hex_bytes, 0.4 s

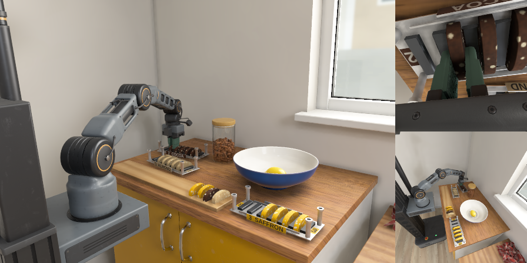R -127 425 1436, 0 100 -1, 80 0 -60, 13. Base. Camera 1362, -1 24 97, 100 3 0

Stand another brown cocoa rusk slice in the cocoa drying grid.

7F880781E7F98027FFB2A800800800
